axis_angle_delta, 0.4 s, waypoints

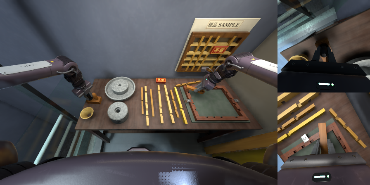R 562 -426 85, 14 29 -95, 89 -45 0, 23. L 515 364 54, -1 0 -100, 87 -50 -1, 22. Base. Head 0 53. Camera 131 0 616, 60 0 -80, 0 -100 0

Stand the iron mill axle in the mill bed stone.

right position: 0.0 0.0 0.1; gripper: 0.0
left position: 0.6 -1.2 8.2; rotation: -0.08 -0.03 -1.00 2.7; gripper: 0.0
base: 0.0 0.0 0.0
